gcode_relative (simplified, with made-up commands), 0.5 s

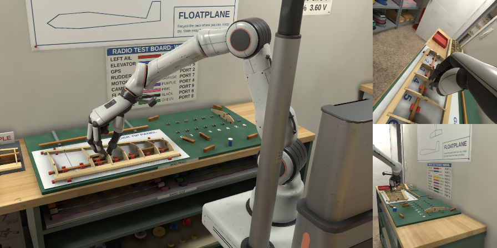R 500 388 50, 1 8 -100, 2 100 8, 0, tips 22 57 176, 34 77 178, 9 78 178, -14 59 84, -31 58 76. Camera -654 720 669, 80 -45 -40, -47 -88 4

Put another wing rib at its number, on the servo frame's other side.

G91 G1 X0.2 Y-0.4 Z5.6 A0.0 B0.0 C0.0 S5.4
M100 (thumb) -0.7 -8.6 1.7
M100 (index) 0.7 4.5 0.3
M100 (middle) 0.2 4.4 1.1
